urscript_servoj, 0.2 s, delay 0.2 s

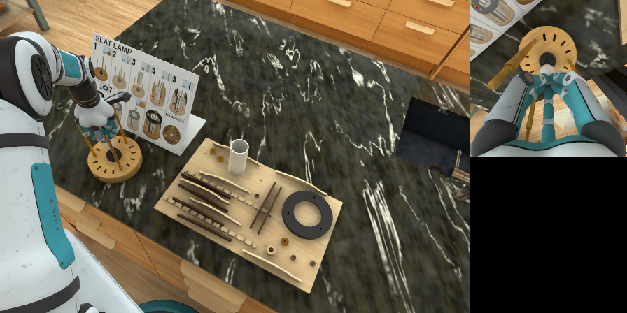R joints -56 51 84 0 46 -143, 402 511 156, 0 -1 -100, -94 -33 0, 10, tips 0 -13 147, 13 -4 147, 8 11 147, -8 10 147, -13 -4 147. Torso joints 913. Base. Camera 190 -143 954, 45 32 -83, 66 -75 7
servoj([-0.9807, 0.8823, 1.4633, -0.0031, 0.8005, -2.4921])
rq_move(239)
set_thumb([0.000, -0.013, 0.147])
set_index([0.013, -0.004, 0.147])
set_middle([0.008, 0.011, 0.147])
set_ring([-0.008, 0.010, 0.147])
set_little([-0.013, -0.004, 0.147])
set_torso([0.913])
set_base([0.000, 0.000, 0.0000])

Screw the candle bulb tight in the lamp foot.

servoj([-0.9818, 0.8928, 1.4601, -0.0068, 0.7946, -2.9293])
set_middle([0.007, 0.011, 0.147])
